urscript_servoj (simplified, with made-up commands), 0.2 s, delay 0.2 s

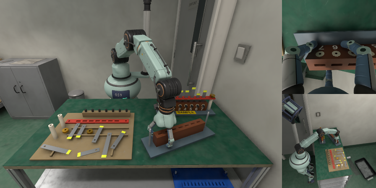R joints -23 57 58 -2 60 -55, 603 264 34, 0 0 -100, 18 98 0, 71, tips 0 -44 147, 38 22 146, -38 22 147. Torso joints 313. Base. Camera 1040 156 493, -88 1 -47, 1 100 0
servoj([-0.4074, 1.0024, 1.0136, -0.0387, 1.0431, -0.9622])
rq_move(127)
set_thumb([0.000, -0.044, 0.147])
set_index([0.038, 0.022, 0.146])
set_middle([-0.038, 0.022, 0.147])
set_torso([0.313])
set_base([0.000, 0.000, 0.0000])

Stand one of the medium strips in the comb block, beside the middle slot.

servoj([-0.4092, 0.9474, 1.0008, -0.0374, 1.1109, -0.9635])
rq_move(125)
set_middle([-0.038, 0.022, 0.146])
